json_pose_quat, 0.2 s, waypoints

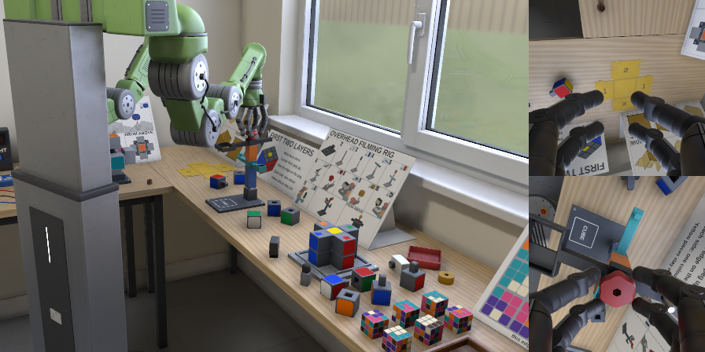R 601 -23 257, 0 0 -100, 100 -1 0, 31, tips 19 -23 147, 18 24 146, -18 24 147, -18 -22 147. L 565 328 309, 33 9 -94, 42 88 23, 26, tips 19 21 146, 18 -21 146, -18 -21 147, -18 21 146. Base. Camera -825 -1107 680, 77 56 -31, 59 -81 3
{"right": {"position": [0.601, -0.023, 0.257], "rotation": [0.001, -0.712, -0.702, -0.002], "gripper": 0.031, "thumb": [0.019, -0.023, 0.147], "index": [0.018, 0.024, 0.146], "middle": [-0.018, 0.024, 0.147], "ring": [-0.018, -0.022, 0.147]}, "left": {"position": [0.565, 0.328, 0.309], "rotation": [0.151, 0.235, 0.956, 0.085], "gripper": 0.026, "thumb": [0.019, 0.021, 0.146], "index": [0.018, -0.021, 0.146], "middle": [-0.018, -0.021, 0.147], "ring": [-0.018, 0.021, 0.146]}, "base": [0.000, 0.000, 0.000]}

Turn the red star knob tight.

{"right": {"position": [0.601, -0.022, 0.257], "rotation": [0.001, -0.521, -0.854, -0.001], "gripper": 0.036, "thumb": [0.019, -0.026, 0.147], "index": [0.018, 0.026, 0.146], "middle": [-0.018, 0.026, 0.147], "ring": [-0.018, -0.025, 0.147]}, "left": {"rotation": [0.152, 0.235, 0.956, 0.086], "index": [0.018, -0.021, 0.147]}}
